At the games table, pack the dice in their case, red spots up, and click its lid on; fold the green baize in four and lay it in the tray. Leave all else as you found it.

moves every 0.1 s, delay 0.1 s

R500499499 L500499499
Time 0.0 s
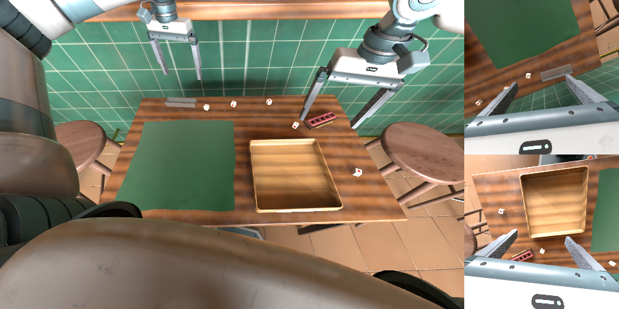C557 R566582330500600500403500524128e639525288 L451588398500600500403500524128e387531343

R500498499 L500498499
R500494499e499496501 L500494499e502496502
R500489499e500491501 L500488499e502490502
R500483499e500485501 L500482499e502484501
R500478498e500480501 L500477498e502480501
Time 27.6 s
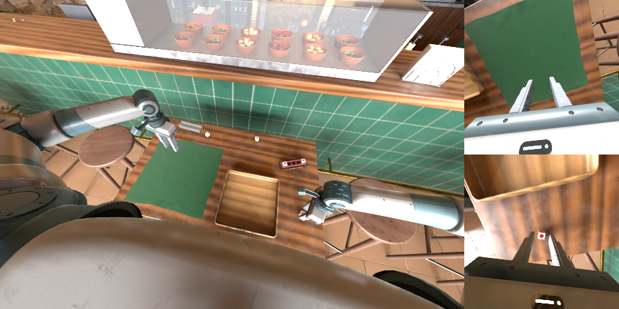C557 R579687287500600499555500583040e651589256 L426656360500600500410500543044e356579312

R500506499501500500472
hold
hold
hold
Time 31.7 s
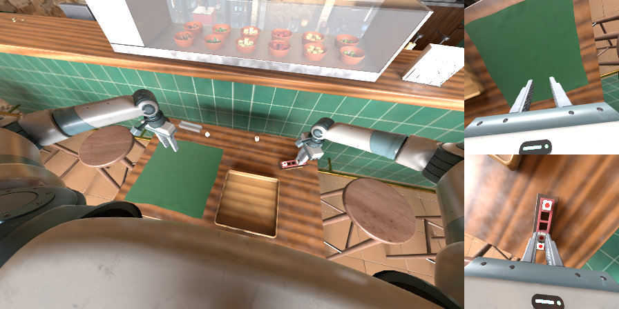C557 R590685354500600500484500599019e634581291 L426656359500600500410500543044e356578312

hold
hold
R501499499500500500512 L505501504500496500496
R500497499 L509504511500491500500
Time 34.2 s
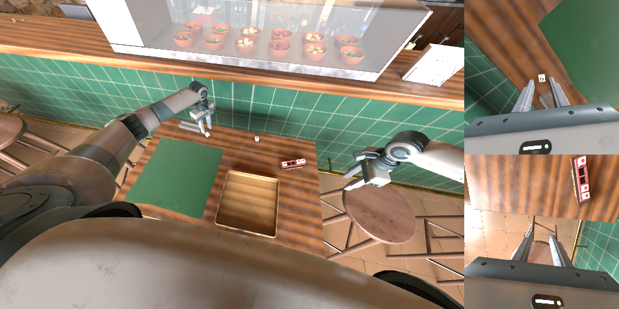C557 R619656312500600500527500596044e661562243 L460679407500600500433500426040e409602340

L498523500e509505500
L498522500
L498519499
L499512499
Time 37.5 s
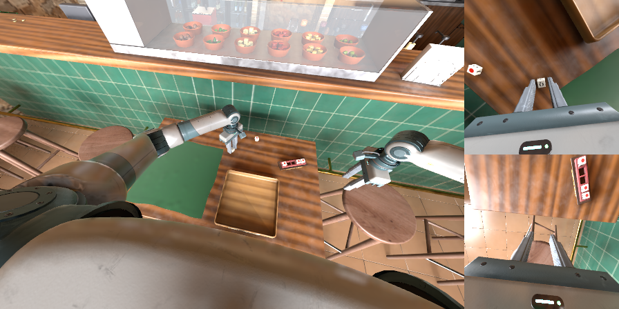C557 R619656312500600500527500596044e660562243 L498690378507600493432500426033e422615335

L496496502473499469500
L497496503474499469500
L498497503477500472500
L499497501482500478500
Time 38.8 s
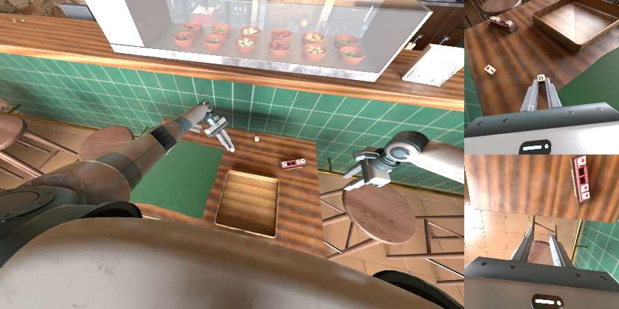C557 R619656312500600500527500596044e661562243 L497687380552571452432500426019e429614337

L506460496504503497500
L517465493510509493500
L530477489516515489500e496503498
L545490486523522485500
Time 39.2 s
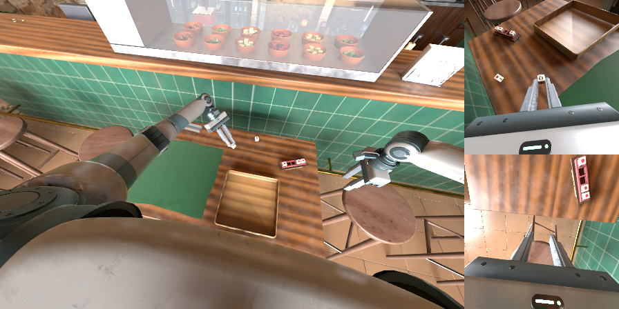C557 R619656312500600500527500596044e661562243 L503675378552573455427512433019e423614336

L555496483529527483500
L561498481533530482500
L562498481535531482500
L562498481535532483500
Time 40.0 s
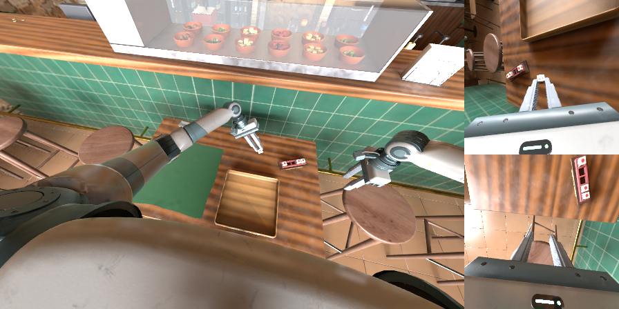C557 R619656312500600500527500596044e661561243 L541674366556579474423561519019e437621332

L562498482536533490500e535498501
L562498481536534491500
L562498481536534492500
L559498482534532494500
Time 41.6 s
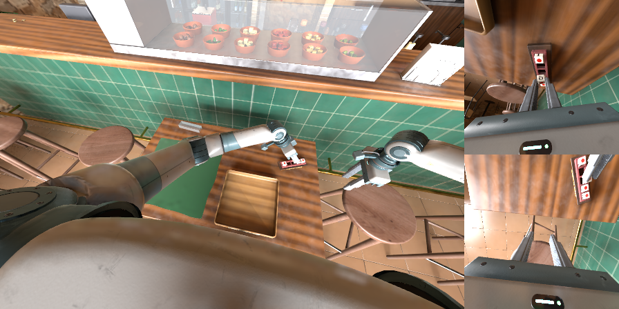C557 R618656312500600500527500596044e660562243 L583678354559581496483518597019e462619330

L498507500
L500504501
L501501502502500499500
L500502501507500495500
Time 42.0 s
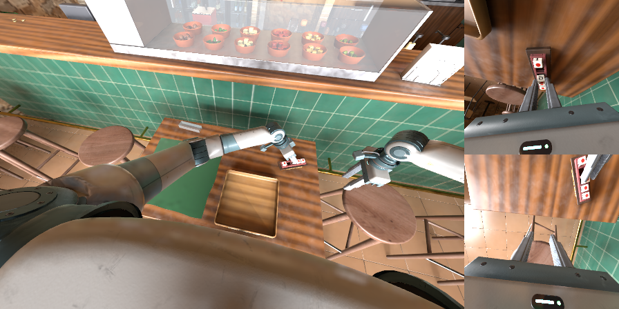C557 R618656312500600500527500596044e660562243 L583680355559581496483517597019e462620329

L498503498513500491500
L496505496516500489500
L496505495515500489500
L498503496510500492500
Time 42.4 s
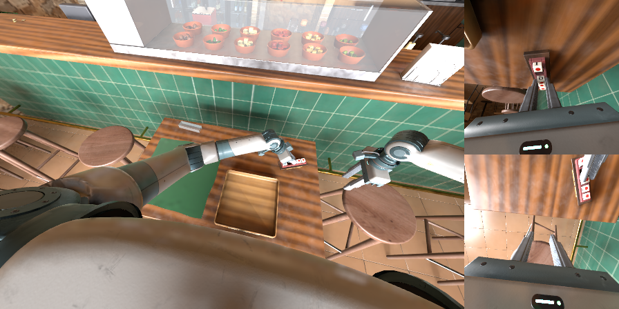C557 R618656312500600500527500596044e660562243 L582682354568573508484504599019e455627325

hold
hold
hold
hold
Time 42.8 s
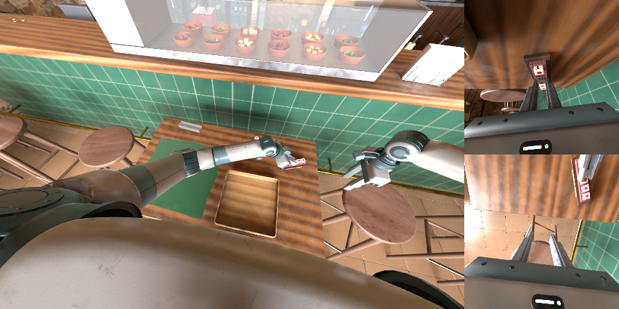C557 R619656312500600500527500596044e660562243 L582683354570570511484500599019e453629323

hold
L498498499500500500512
hold
hold
L499499500
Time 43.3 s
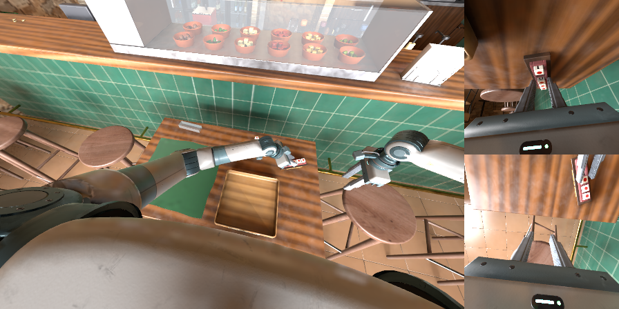C557 R619656312500600500527500596044e660562243 L582683354570571511484500599031e453629323

L498494500
L497484501
L490477508500500503509
L478477518499500506500
L465483529498500510500e487473528
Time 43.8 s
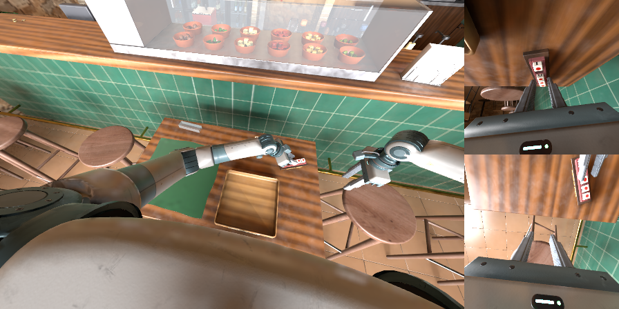C556 R618656312500600500527500596044e660562243 L579677356568573511484500599031e451626326

L454490538498501513500
L448494544498501515500
L445496547497501515500
L444497547497500516500
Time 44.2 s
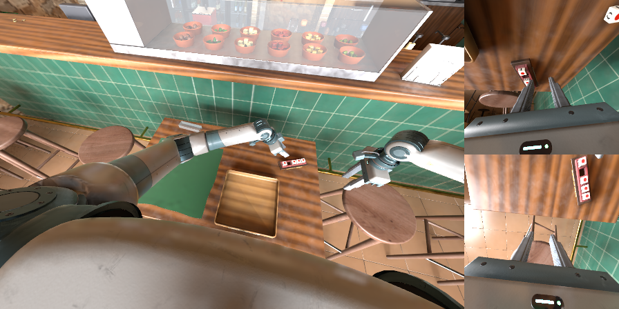C557 R619656312500600500527500596044e660562243 L565675369557581509485499599040e445615336

L443496547497500516500
L444497546497501516500
L446497545498501515500
L453501539498500513500
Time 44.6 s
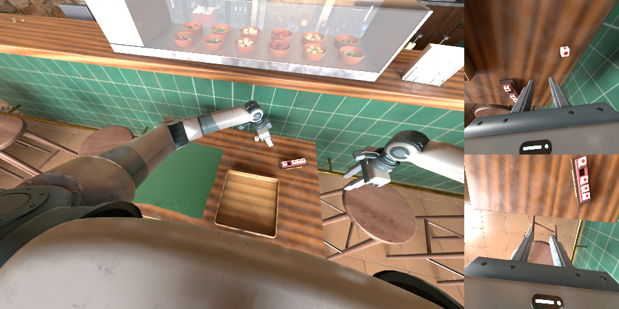C557 R619656312500600500527500596044e660562243 L547674385541591506485500599040e443606343

L465506529499500510500
L478508517499500506500
hold
L495502502
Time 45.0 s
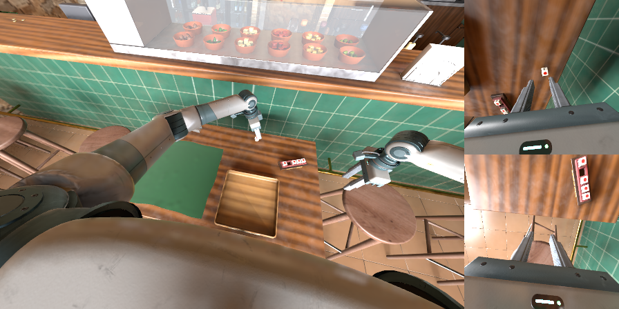C557 R619656312500600500527500596044e661562243 L536676395531595504486500599040e444602345

hold
hold
L500506501
L502512503
L503519505500499500500
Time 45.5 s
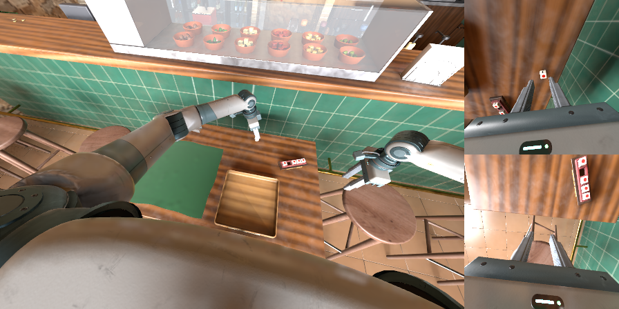C557 R619656312500600500527500596044e661562243 L535678396531595504486500599040e445603345

L503522505
L503522503
L502519501
L501511500
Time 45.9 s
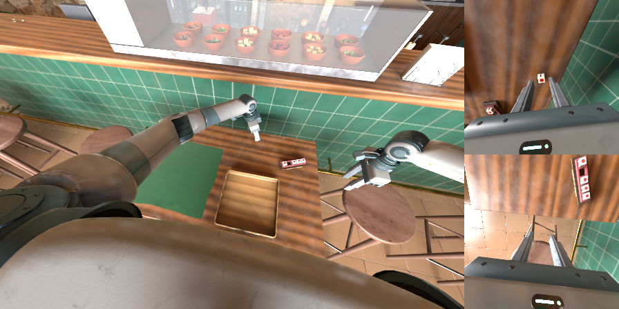C557 R619656312500600500527500596044e660562243 L537685397531595504485501599040e450605343

L499505499501500500472
hold
hold
hold
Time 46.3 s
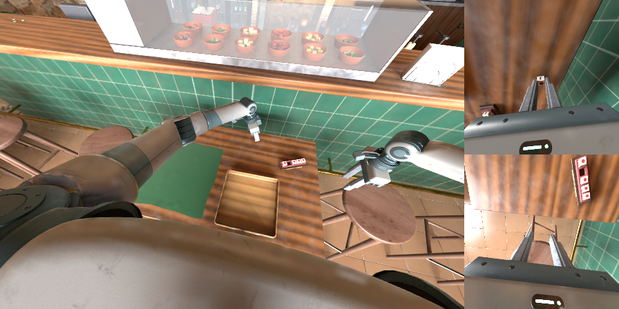C557 R619656312500600500527500596044e660562243 L537688398531595505485500599019e450606342

L499497499
L499487499500500500492e500492505
L500475499
L505464494500500501500
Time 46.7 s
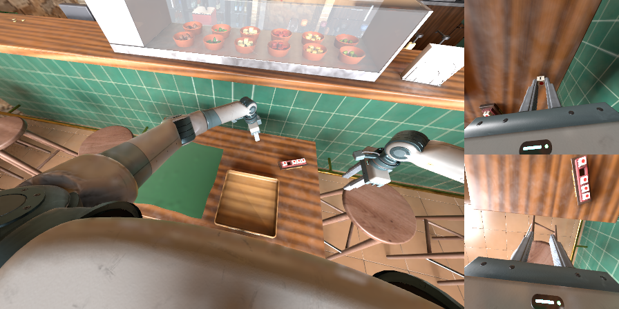C557 R619656312500600500527500596044e660562243 L537684397531595505485499599019e449604344

L512461485501500502500
L525471469502500504500
L537484456504500505500
L546495446505500507500
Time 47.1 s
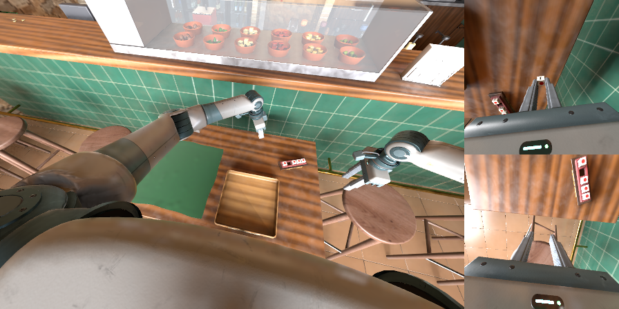C557 R619656312500600500527500596044e661562243 L547674387526596508485496599019e451601345

L550499442505500507500
L551500441505500507500e551502488
L550501441505500507500
L549501443505500507500
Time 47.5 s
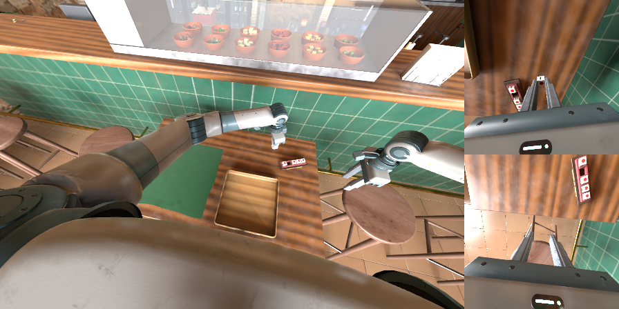C557 R618656312500600500527500596044e660562243 L564675367518597515485488598019e466603341

L546502446505500507500
L536507457504500505500
L524511471503500504500
L511510485
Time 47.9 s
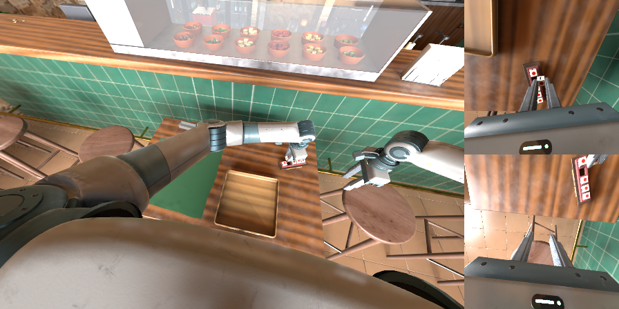C556 R618656312500600500527500596044e660562244 L575678353511598519486483598019e482604334

hold
hold
hold
hold
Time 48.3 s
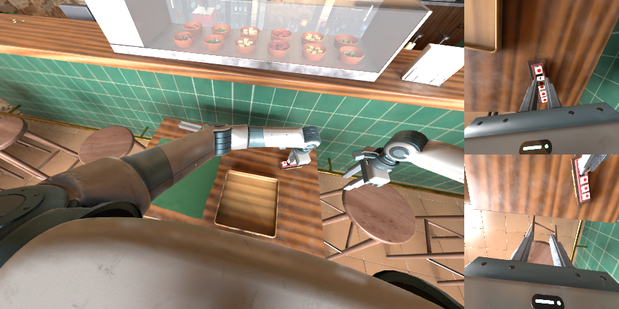C557 R618656312500600500527500596044e660562243 L576679353511598519486483597019e484604332

hold
L500504499
L500508500500500499500
L500509500
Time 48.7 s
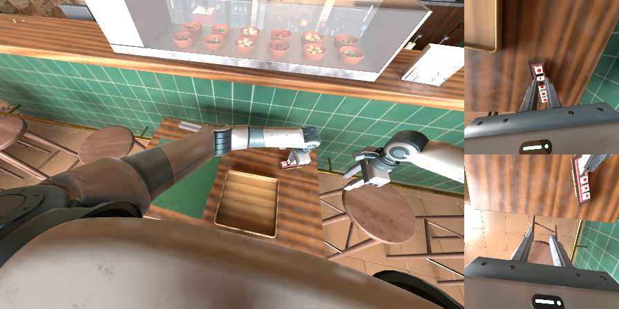C557 R618656312500600500527500596044e660562243 L576680353511598519486483598019e484605332

L500506500
L500503498
L501502497500500499500
L500502498496500493500
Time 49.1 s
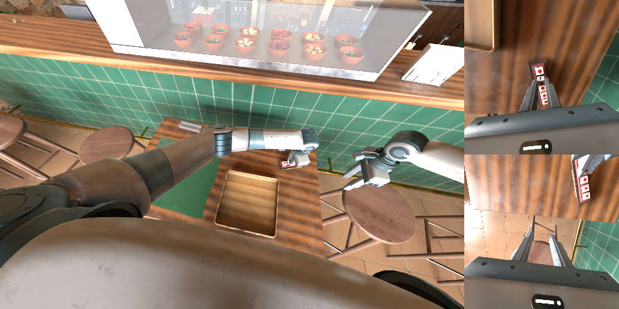C557 R618656312500600500527500596044e660562243 L577682352512597519486483598019e484606331

L499503499491500487500
L497504500488500484500
L496504501489500485500
L497502501493500490500
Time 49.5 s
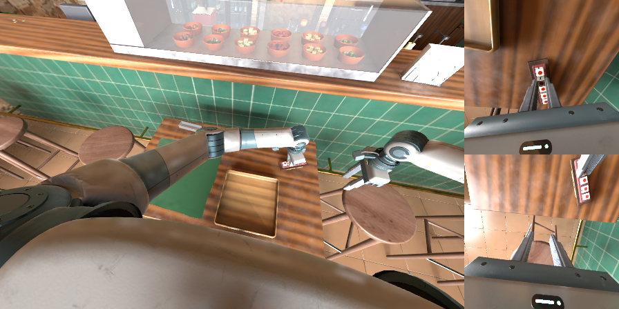C557 R618656312500600500527500596044e660562243 L577684352526596508484496599019e475610332

hold
hold
hold
hold
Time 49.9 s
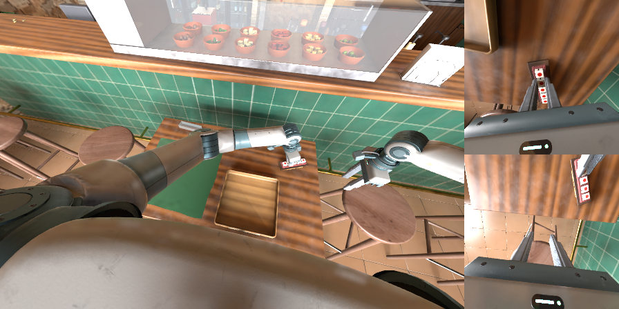C557 R618656312500600500527500596044e660562243 L577684353531595505484500599019e472612333

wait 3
L498499500
hold
hold
L498499499500500499512
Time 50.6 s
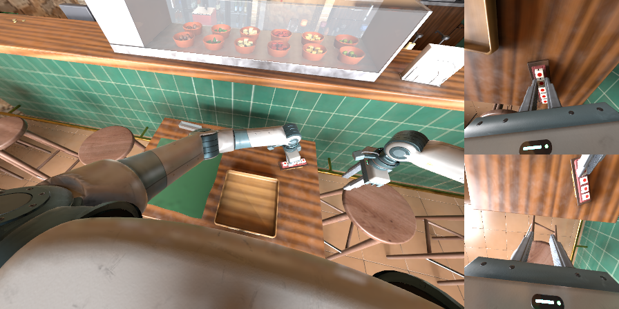C557 R618656312500600500527500596044e660562243 L576684353531595505484500599019e472612333

hold
hold
hold
L499492500
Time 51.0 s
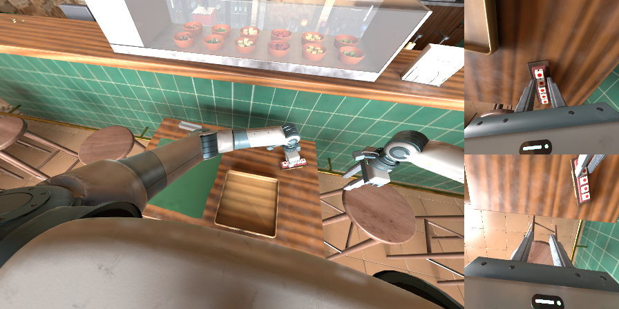C557 R618656312500600500527500596044e660562243 L576684353531595505484500599031e472612333

L497481500500499501500e500490508
L490474504499495501533
L478475509497489502500
L461482517494481503500
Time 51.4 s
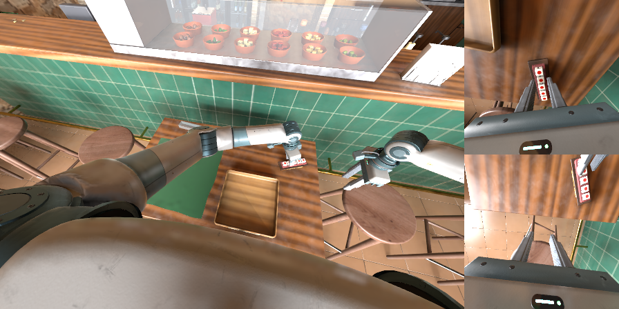C557 R618656312500600500527500596044e660562243 L574678354530595505481500598051e469609336

L445489524492473504500
L434495530492468505500
L428498532492465505500
L427499533492463506500e457501506
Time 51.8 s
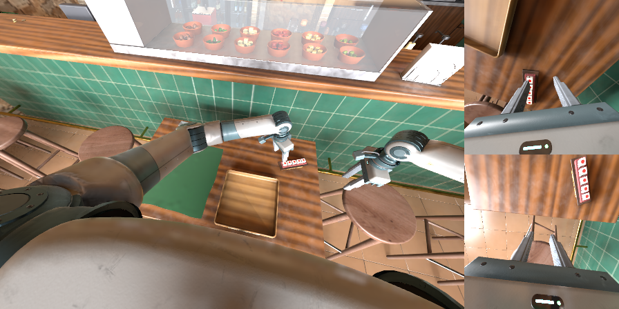C557 R618656312500600500527500596044e660562243 L554675364523597506447508584064e455610339

L426498533493463506500e458499505
L427498534494462506500e460498504
L426498534495462506500
L426499534495462506500
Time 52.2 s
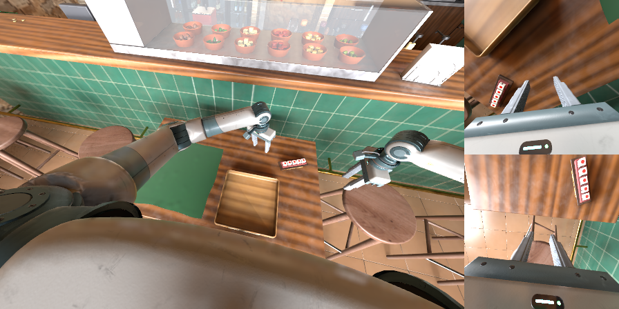C557 R619656312500600500527500596044e660562243 L529675376514599506415508552064e440610340

L426498533496462505500
L426499533497462505500
L426498533499462506500
L426498533499462506500e471493500
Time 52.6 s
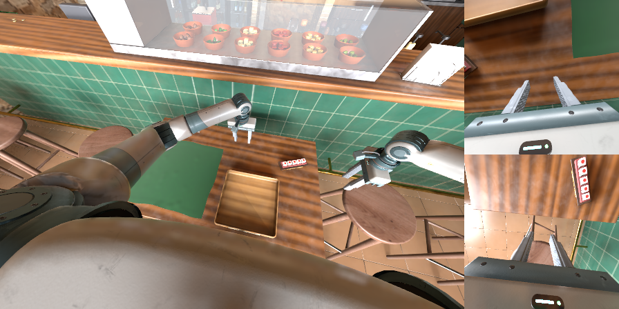C557 R619656312500600500527500596044e661561243 L507674386506600506401505514064e428610339

L426499533500462506500e473492500
L426499534501462505500e475492500
L426498534502463505500e478493499
L426498534503463506500e480492500
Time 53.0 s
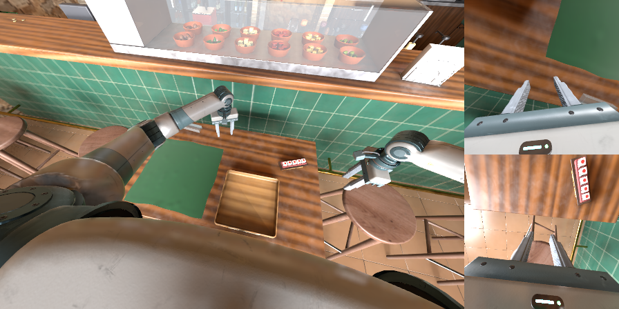C557 R619656312500600500527500596044e661562243 L482674399496600507405499469064e418608339

L426498533504462506500e483491501
L426498533505462506500
L426498533506462505500
L429498532507464505500
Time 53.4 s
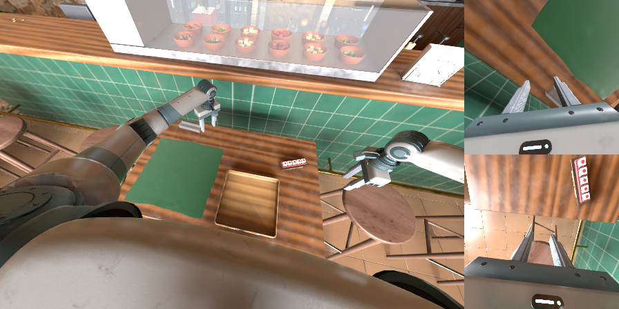C557 R619656312500600500527500596044e661562243 L457674411487599507428495430064e412605339

L432499530507466505500
L443501526506472504500
L459507519505479503500
L476509510504488502500
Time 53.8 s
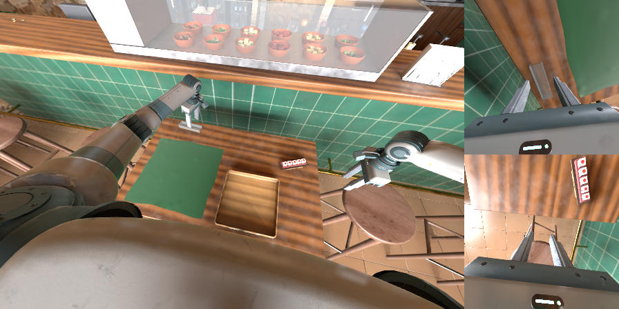C557 R619656312500600500527500596044e661562243 L434675422479598507463498407064e411602340

L489507504
hold
hold
L499499499500500501500
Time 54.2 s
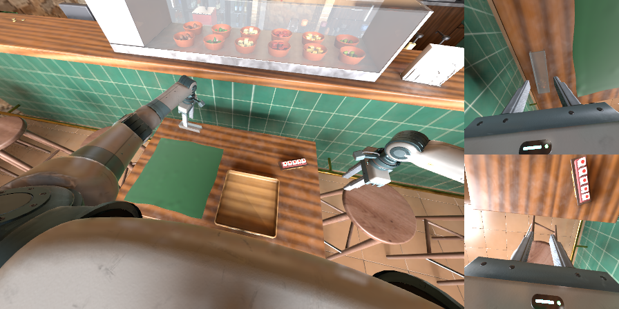C557 R619656312500600500527500596044e661562243 L431677423477597508467500405064e411603340

hold
hold
L499510499
L499521499
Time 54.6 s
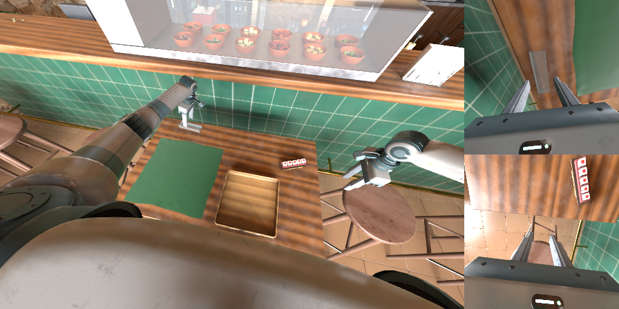C557 R619656312500600500527500596044e661562243 L431677423477597508467500405064e412603340

L499530499
L499529499
L500520499
L499509499501500500471
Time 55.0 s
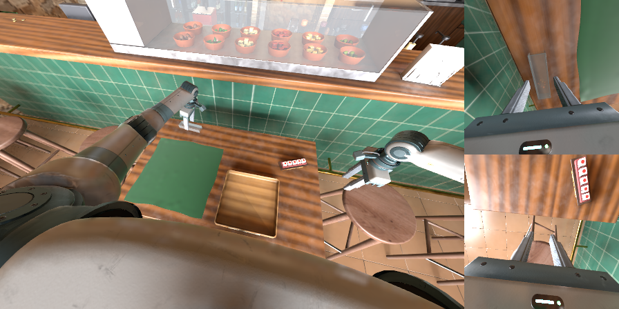C557 R619656312500600500527500596044e661562243 L431686423477597507467499405064e416606340

hold
hold
hold
L500497499
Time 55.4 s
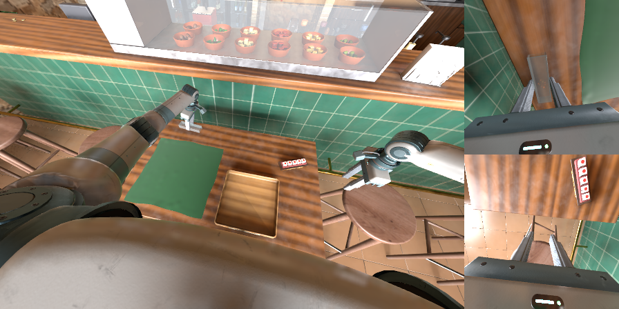C557 R619656312500600500527500596044e661562243 L431688423477597508467500405041e416606340

L500487499500500499493e497493504
L500475499500500499504e492490504
L502461498500501499500e488487505
L507455495499504499500e487487504
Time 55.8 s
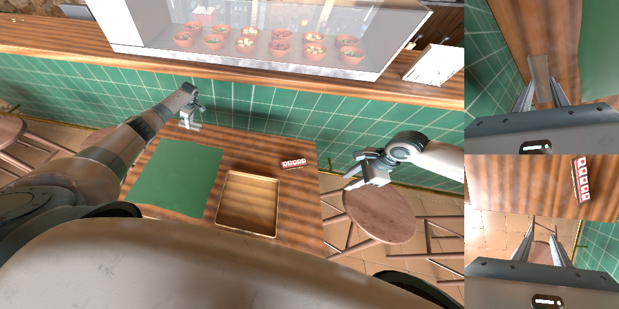C557 R619656312500600500527500596044e661562243 L432679423478597508467500406041e413604340

L520463489497510499500
L535477482495517499500
L551490476494525498500
L562496472493530497500
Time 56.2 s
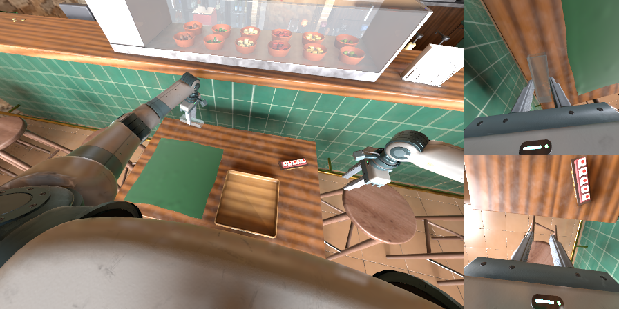C557 R619656312500600500527500596044e661562243 L444671417481598508447497415041e411603340

L568499469493533496500
L570500467494535496500e519506502
L570500467494535496500e520505502
L570500467495535496500e523504504
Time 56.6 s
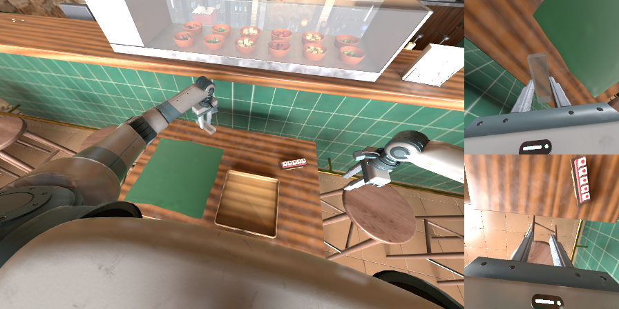C557 R619656312500600500527500596044e661561243 L468672406488599508417494444041e416605340

L569500468495535495500
L570500468496535495500
L569499468497535495500
L570499467498535496500
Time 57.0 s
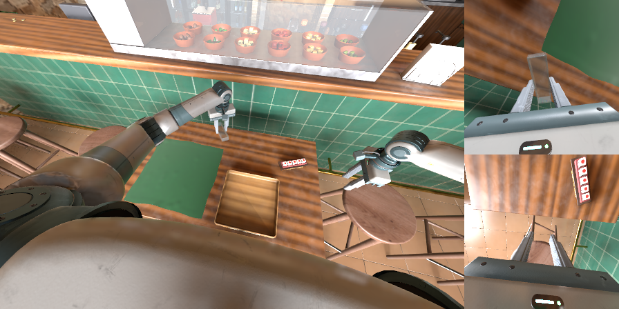C557 R619656312500600500527500596044e661561243 L492672395496600507402497483041e424607341

L569499467499535496500
L570500467499535496500
L569500468500535495500e538499503
L569500468500536495500
